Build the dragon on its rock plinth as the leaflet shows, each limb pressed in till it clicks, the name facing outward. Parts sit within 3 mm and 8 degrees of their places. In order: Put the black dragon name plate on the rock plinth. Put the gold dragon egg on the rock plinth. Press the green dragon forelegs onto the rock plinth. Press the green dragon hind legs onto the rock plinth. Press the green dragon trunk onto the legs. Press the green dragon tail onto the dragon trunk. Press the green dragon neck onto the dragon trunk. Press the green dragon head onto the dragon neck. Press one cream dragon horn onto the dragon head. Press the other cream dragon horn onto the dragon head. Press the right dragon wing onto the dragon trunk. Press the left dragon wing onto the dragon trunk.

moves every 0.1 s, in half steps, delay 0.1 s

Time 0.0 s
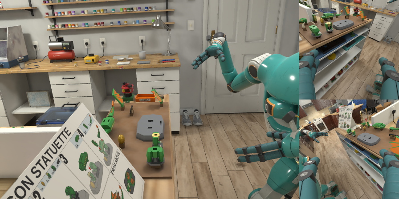C521 R567566543458535416419528552126t500425646i512574647m488574647e620614594 L572594399446543573579496561126t500575645i512426647m488426647e672562330

hold
R502492501e492498497 L500492500e503512500
R502476501499500502500e479488492 L501474498499500502500e504528498
R503458500500500503500e474474489 L503456500499500504500e504530498
R504448501500500503500e474462489 L502446501e500524500
R503444502e477456491 L502442501e493518503
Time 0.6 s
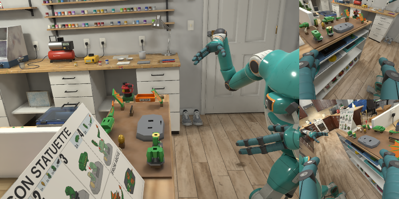C521 R568558543458535416419526552126t500425646i512574647m488574647e616611593 L572586399445542572579498561126t500575645i512426647m488426647e673566329

R502452501e484458491 L500450500e492514504
R498462499e493462490 L500464500e491514509
R494478498500500497500e502474484 L498482499500500497500e491520513
R494496498501500496500e505488486 L498502499501500496500e490530515
R496506499e502500494 Le493524507
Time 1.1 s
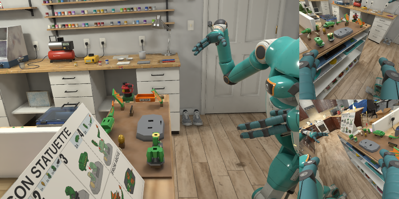C521 R567548543458534416419527552126t500425646i512574647m488574647e613600590 L572576399446543573580498561126t500575645i512426647m488426647e671571331

L498506499
L500496500
hold
R500496497501502498500
R497482490510506490500e510454534
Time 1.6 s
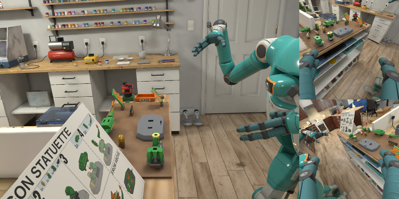C521 R567549543458536416419528552126t500425646i512574647m488574647e613600590 L572577399446543573579496561126t500575645i512426647m488426647e670574332

R492468480517510480500e518410562
R487468464519514477500e504392560
R480476449520516475500
R475480438519518477500
R473484432519518477500
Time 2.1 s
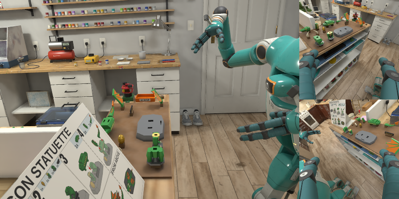C521 R563543534458557429433533566126t500425646i512574647m488574647e613578602 L572577399446543573579496561126t500575645i512426647m488426647e670575332

R469490426519518479500
R469492422519520479500
R468498421521522481500
R468502421520522482500
R468504424520522482500
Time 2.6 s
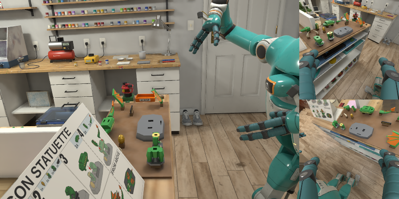C521 R554541514460577451454529584126t500425646i512574647m488574647e607537602 L572577399446543573579496561126t500575645i512426647m488426647e670574332

R470508428520524485500
R473514434519526487500
R477520442519526487500e486394392
R481528457521524488500e476428402
R489532470520522489500e473456420
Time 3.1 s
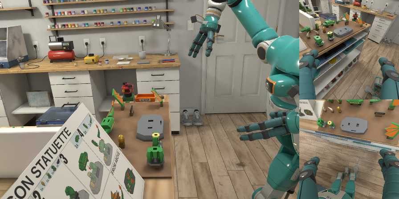C521 R547545496464590477479516596126t500425646i512574647m488574647e607495577 L572577399446543573579496561126t500575645i512426647m488426647e670574332

R495522487511514495500e482480456
R498506496e495494487
R502498501500500500500e500498500
Re497502500
hold
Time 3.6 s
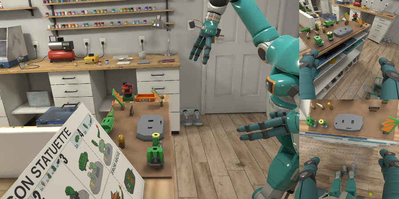C521 R546549494466593487487509599126t500425646i512574647m488574647e603489566 L572577399446543573579496561126t500575645i512426647m488426647e670574332

R498500499
B504497503
B512491509
B520484516
R492504504500500500500 B528478521
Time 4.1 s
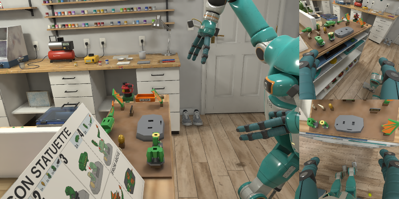C521 R543549493465593486485509599126t500425646i512574647m488574647e599489567 L570577399445543572578497562126t500575645i512426647m488426647e669574333

B534474525
R497500500 B539471529
B542468532
B544467534
B543467533
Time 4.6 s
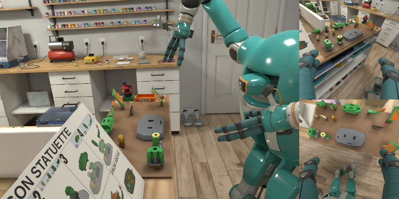C521 R517549491467593483475509596126t500425646i512574647m488574647e568489570 L554577401438543565571496570126t500575645i512426647m488426647e661574345

B541469532
B538471529
B533475525
B527480520
B519486515
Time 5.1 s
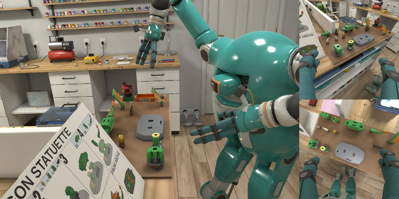C521 R491549486469593479465509593126t500425646i512574647m488574647e532489570 L538577400431543558563496577126t500575645i512426647m488426647e650574357

B511492509
hold
hold
hold
hold
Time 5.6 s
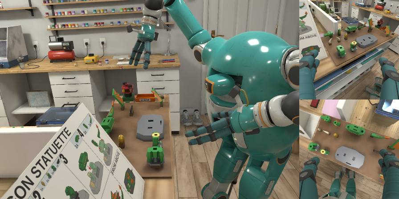C521 R487549484470593478463509592126t500425646i512574647m488574647e523489569 L535577400430543557561496579126t500575645i512426647m488426647e647574360

hold
hold
hold
hold
Rt500507500i500494500m500494500 Lt500493500i500507500m500507500
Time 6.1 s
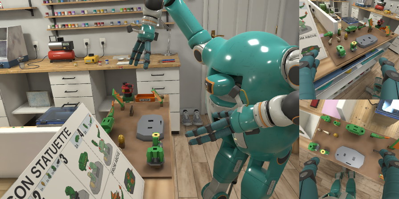C521 R486549484470593478463509592126t500425646i512574647m488574647e523489569 L535577400430543557561496579126t500575645i512426647m488426647e647574360

Rt500512500i500488500m500488500 Lt500488500i500512500m500512500
Rt500511500i500489500m500489500 Lt500489500i500511500m500511500
Rt500509499i500490499m500490499 Lt500491500i500511500m500511500
Rt500507500i500489500m500489500 Lt500493500i500511500m500511500
Rt500506500i500489500m500489500 Lt500494500i500511500m500511500
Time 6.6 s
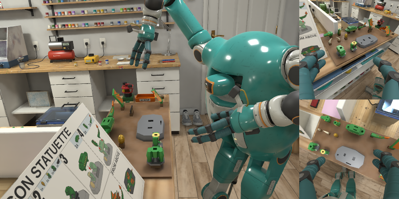C521 R486549484470593478463509592102t500440646i512558647m488559647e523489569 L535577400430543557561496579102t500561646i512441647m488442647e647574360

Rt500506500i500488500m500488500 Lt500494500i500511500m500511500
Rt500506500i500489500m500489500 Lt500494500i500511500m500511500
Rt500507500i500489500m500489500 Lt500493500i500511500m500511500
Rt500508500i500488500m500488500 Lt500492500i500511500m500511500
Rt500509500i500488500m500488500 Lt500491500i500510500m500510500
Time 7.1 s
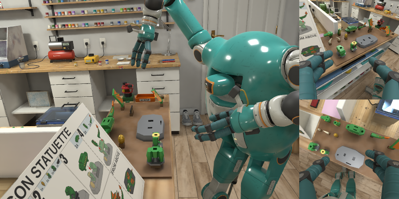C521 R486549484470593478463509592075t500449646i512541647m488541647e523489569 L535577400430543557561496579075t500551646i512458647m488458647e647574360

Rt500509500i500488500m500488500 Lt500491500i500505500m500505500
Rt500509500i500488500m500488500 Lt500491500i500504500m500504500
Rt500510500i500494500m500494500 Lt500490500
Rt500512500i500495500m500495500 Lt500496499i500506499m500506499
Rt500512500 Li500501500m500501500
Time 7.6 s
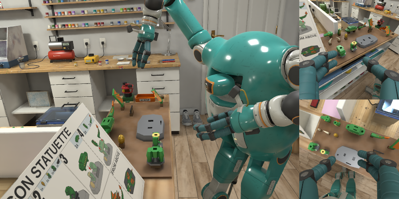C521 R486549484470593478463509592045t500464646i512526647m488526647e523489569 L535577400430543557561496579053t500537646i512467647m488467647e647574360

Rt500502499i500496499m500496499 Lt500498500
Rt500510497i500491498m500491498 Li500498500m500498500
Rt500503500i500499500m500499500
Rt500511498i500495499m500495499 Lt500499500
Rt500498501i500503501m500503501
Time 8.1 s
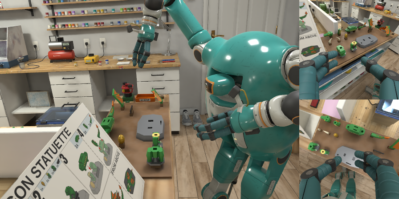C521 R486549484470593478463509592028t500475645i512520646m488520646e523489569 L535577400430543557561496579050t500535646i512467647m488467647e647574360

Rt500499501i500504501m500504501
hold
hold
R497498505i500501500m500501500
R490494515500500503500
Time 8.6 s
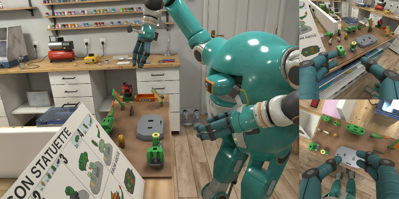C521 R486549484470593478463509592031t500475646i512523647m488523647e523489569 L535577400430543557561496579050t500534646i512467647m488467647e647574360

R482490526502500504500e506504519
R475488539504498505500e511506525
R471486551505498506500e513510534
R467486560505498506500e512518543
R467486567505496506500e513520548
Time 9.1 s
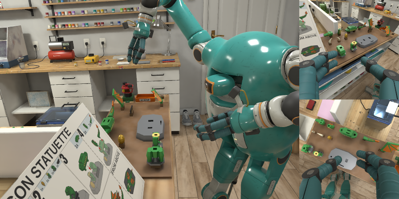C521 R480546495466592481461505592031t500475646i512524647m488524647e525491575 L535577399430543557561496579050t500534646i512467647m488467647e647574360

R465492573507494505500e510528551
R466496579507492505500e509534553
R469506578509490501500e503542551
R474512575508486499500e500546549
R477526570508482496500e493552544
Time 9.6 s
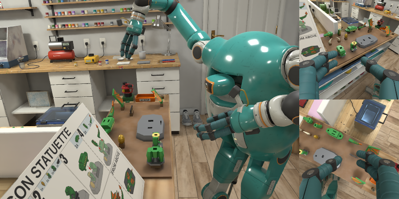C521 R471545516465592483454499589031t500475646i512524647m488524647e527500590 L535577400430543557561496579050t500534646i512467647m488467647e647574360

R482534561509478494500e487556540
R487542550510474493500e479558529
R489548536511468491500
R494552523513464489500e466558513
R497552510513462489500e463556508
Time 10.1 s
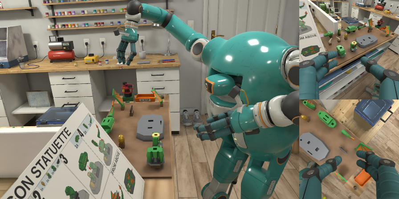C521 R467558530478596484430496572031t500475646i512524647m488524647e520520600 L535577400430543557561496579050t500534646i512467647m488467647e648574360

R500554500513460489500e458554497
R503548490513456489500e455548488
R504546483511456491500e455542480
R503540478513458492500e454534475
R506532475512460494500e458528473
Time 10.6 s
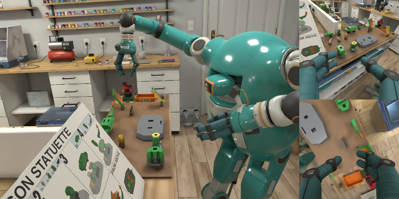C521 R468570528491599488409497542031t500475646i512524647m488524647e511530598 L535577400430543557561496579050t500534646i512467647m488467647e647574360

R506526475512462494500e460522469
R508524479511466495500e468516472
R506514482511472498500e475510477
R506514485508478499500e479506478
R504508488506482499500e486502485
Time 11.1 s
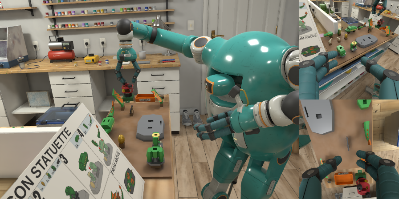C521 R470576522498600498401499511031t500475646i512524647m488524647e501535590 L535577400430543557561496579050t500534646i512467647m488467647e647574360

R502504494504488498500e491498489
R500504497
hold
hold
hold
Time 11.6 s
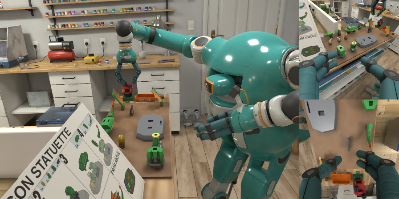C521 R470577521500600500400500504031t500475646i512524647m488524647e499535588 L535577400430543557561496579050t500534646i512467647m488467647e647574360

R500504500500500503500
R503524500497500510500
R504548501497500515500
R504572501498500506500
R500588500500500493500
R498584499501500488500
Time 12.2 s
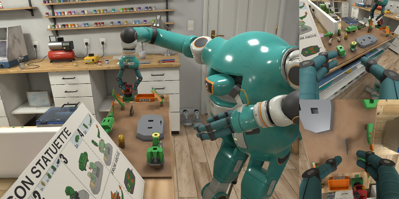C521 R470587521493600499400493504031t500475646i512524647m488524647e501537591 L535577400430543557561496579050t500534646i512467647m488467647e647574360

R498566499500500493500
R500538500500500497500
R502516501
hold
R500500500
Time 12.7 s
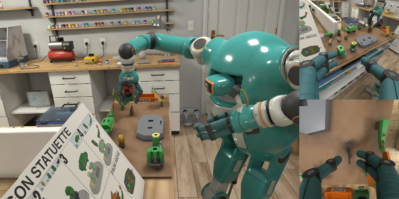C521 R470602521499600499400499504031t500475646i512524647m488524647e499543590 L535577400430543557561496579050t500534646i512467647m488467647e647574360

hold
hold
R500520503501502498500t500505500i500495500m500495500
R501540506502504497500
R500542503501504498500t500505500i500495500m500495500
R500532500t500505500i500494500m500494500
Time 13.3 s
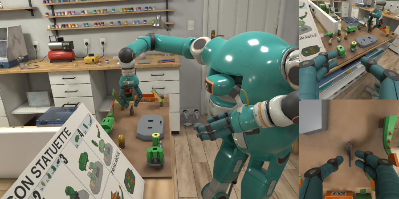C521 R470608522500600501400500506023t500480646i512520647m488520647e499544590 L535577400430543557561496579050t500534646i512467647m488467647e647574360

R500518500t500505500i500494500m500494500
Rt500505500i500494500m500494500
Rt500505500i500494500m500494500
R500500500t500505500i500494500m500494500
Rt500505500i500494500m500494500
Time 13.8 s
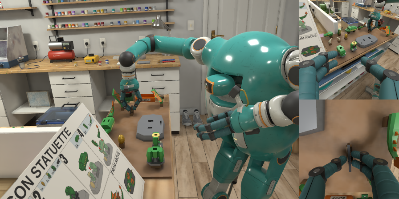C521 R470611522500600500400500507007t500487646i512512647m488512647e499546590 L535577400430543557561496579050t500534646i512467647m488467647e647574360

Rt500505500i500494500m500494500
Rt500501499i500498499m500498499
Rt500511494i500491495m500491495
Rt500521488i500483491m500483491
Rt500528483i500478488m500478488
Rt500526484
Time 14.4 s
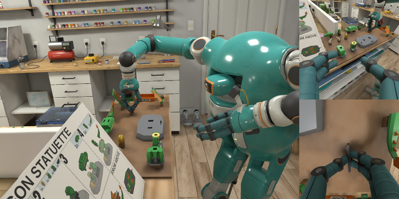C521 R470611522500600501400500507000t500491645i512508646m488508646e499546590 L535577400430543557561496579050t500534646i512467647m488467647e647574360

R502498501i500478488m500478488
R500486500
R503472500499500502500
R510460493496500509500
R521452481493500517500
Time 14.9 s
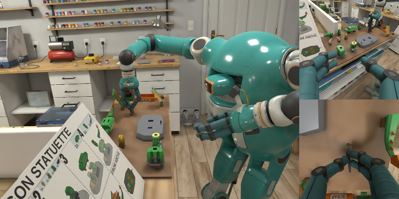C521 R470608522499600500400499507000t500492644i512508646m488508646e499545590 L535577400430543557561496579050t500534646i512467647m488467647e647574360

R539456459491500520500
R556466442490500517500
R564476430492498511500
R566484427495498507500e453524442
R566488427
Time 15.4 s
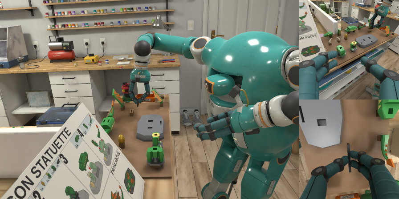C521 R482598509484598493401484507000t500492644i512508646m488508646e497543588 L535577400430543557561496579050t500534646i512467647m488467647e647574360

R566492427502500497500
R565498426504500491500
R562504429506500485500
R549520444509500480500
R533532460511498478500
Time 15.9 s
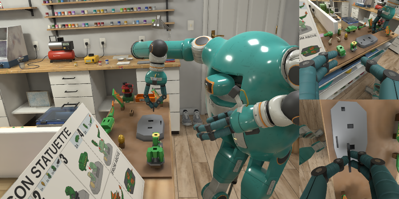C521 R500596489489599495401489506000t500492644i512508646m488508646e483551562 L535577400430543557561496579050t500534646i512467647m488467647e647574360

R517536480507498483500
R505532493503500492500
R500520500
R500508500
hold
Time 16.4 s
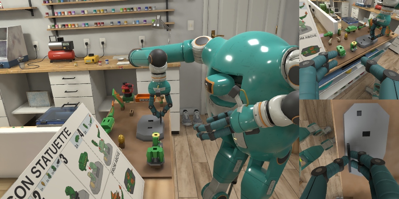C521 R504604483500600501400500506000t500492644i512508646m488508646e481558553 L535577400430543557561496579050t500534646i512467647m488467647e647574360

hold
R501506498501502506500
R501510496501502513500
R501510496502502511500
R501510498
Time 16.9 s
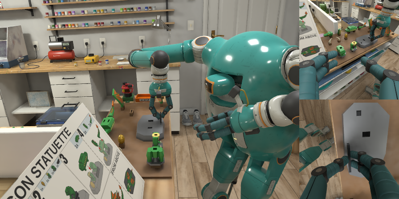C521 R504606483496600501400496506000t500492644i512508646m488508646e481559551 L535577400430543557561496579050t500534646i512467647m488467647e648574360

R500510500
R500512500
R500512500t500524486i500477488m500477488
R502512501
R500508500
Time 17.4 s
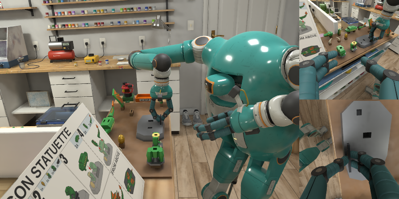C521 R504609483494600502400494507000t500492644i512508646m488508646e481560550 L535577400430543557561496579050t500534646i512467647m488467647e648574360

R500506500
hold
hold
Rt500519490i500483491m500482491
R500500500502500501500t500507497i500494497m500494497
Rt500499500i500501500m500501500
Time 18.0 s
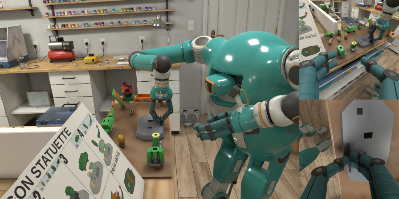C521 R504610483494600502400493507000t500492644i512508646m488508646e481561551 L535577400430543557561496579050t500534646i512467647m488467647e648574360

R500496500t500498500i500502500m500502500
R500474500499500502500t500497500i500503500m500503500
R498452499498502503500t500496500i500503500m500503500
R490444493490510507500t500487500i500512500m500512500
R480448483479520512500t500480501i500519500m500519500
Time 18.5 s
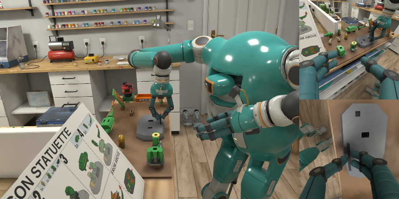C521 R504605483492600502401492507006t500488645i512511647m488512647e480558550 L535577400430543557561496579050t500534646i512467647m488467647e648574360

R468460470476524513500i500517500m500517500
R452470456475526511500
R439478444476528510500t500496500
R430484436477528505500
R425490430477528501500
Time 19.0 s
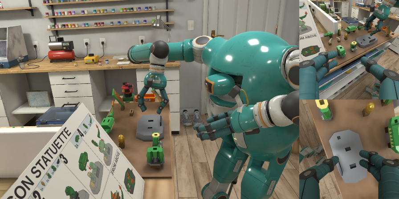C521 R493594473480597484406485532045t500468646i512530647m488531647e480554551 L535577400430543557561496579050t500534646i512467647m488467647e648574360

R423494428481530499500
R425504430485530494500
R433518435485530490500
R452540454489524492500
R470552469495516494500
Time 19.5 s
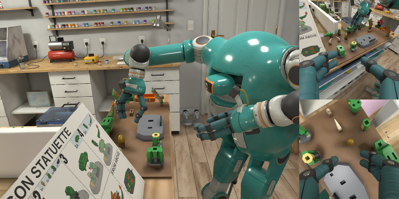C521 R473594454478594475419496558046t500468646i512531647m488531647e479558541 L535577400430543557561496579050t500534646i512467647m488467647e647574360

R486538485
R496516495
hold
hold
R500502500
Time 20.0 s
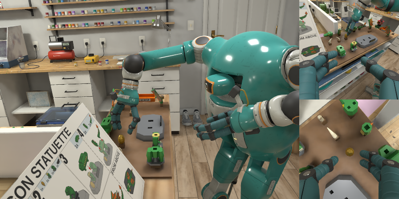C521 R469602450478594474423500564046t500468646i512531647m488531647e480562539 L535577400430543557561496579050t500534646i512467647m488467647e648574360

R500502500500502500500
hold
R501500498500500500500
R500502497t500504500i500496500m500495500
R495518494t500505500i500495500
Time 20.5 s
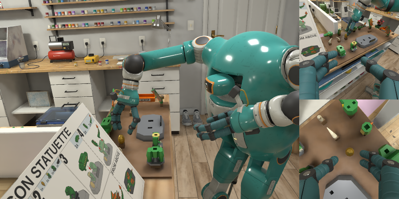C521 R469602450478594474423500564046t500468646i512531647m488531647e480562538 L535577400430543557561496579050t500534646i512467647m488467647e648574360

R493536490t500505500i500495500m500494500
R491540489t500505500i500495500m500494500
R491530491t500505500i500495500m500494500
R495518497t500505500i500495500m500494500
Rt500505500i500495500m500494500
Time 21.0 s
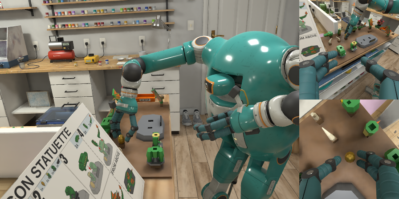C521 R467610448478594474423500564030t500476646i512523647m488522647e481566537 L535577400430543557561496579050t500534646i512467647m488467647e648574360

Rt500505500i500495500m500494500
Rt500505500i500495500m500494500
Rt500505500i500495500m500494500
Rt500501500i500495500m500499500
Rt500506498i500495499m500495498
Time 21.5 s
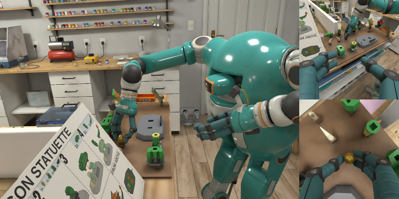C521 R467610448478594474423500564018t500481646i512518647m488516647e481566537 L535577400430543557561496579050t500534646i512467647m488467647e648574360

Rt500517492i500488495m500486494
Rt500526487i500481491m500480491
Rt500521490i500485493m500484493
Ri500485494m500484493
R501496498
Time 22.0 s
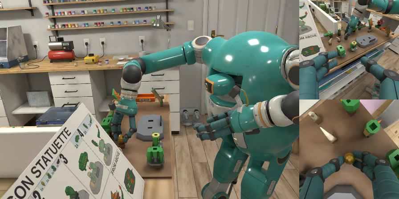C521 R467610448478594474423500564014t500483645i512515646m488514646e481566537 L535577400430543557561496579050t500534646i512467647m488467647e648574360

R501484498
R502470501
R513454506499500502500
R530444514499500504500
R558450526498500506500
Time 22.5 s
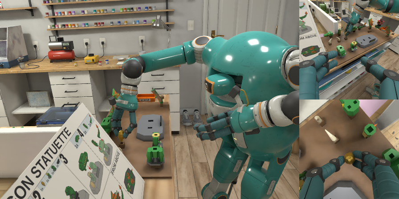C521 R468604448478594474423500564014t500483645i512515646m488514646e480563537 L535577400430543557561496579050t500534646i512467647m488467647e648574360

R581464538498500503500
R594478544t500521490i500484493m500483493
R596490544502500497500t500524489i500481492m500480492
R579512537503500495500t500526487i500479491m500478490
R558532526503500492500t500527485i500478490m500477489
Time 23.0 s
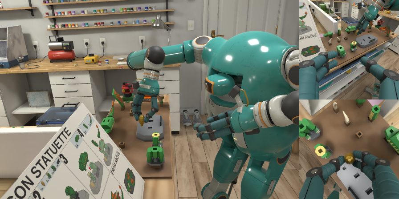C521 R490595458475593472423498564014t500484645i512515646m488514646e480560542 L535577400430543557561496579050t500534646i512467647m488467647e648574360

R531540515t500527486
R511536505
R503524500501498498500
hold
hold
